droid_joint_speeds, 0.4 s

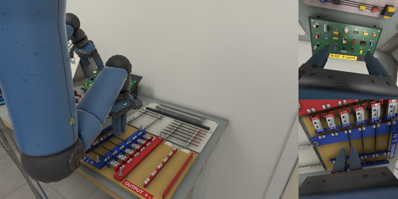R joints -22 -7 118 0 -111 -70, 362 -103 851, 0 0 -100, -100 -3 0, 13. L joints 3 9 121 0 -100 -3, 551 239 986, 50 3 -87, -1 100 3, 94. Torso joints 692. Base. Camera -60 -505 1223, 76 51 -40, 58 -82 5

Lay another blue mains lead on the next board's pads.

[0.15, 0.58, -0.57, 0.00, -0.01, -0.15, 0.86, 0.00, 0.00, 0.01, 0.00, 0.00, 0.00, 0.00, 0.000, 0.000, 0.000, 0.000]
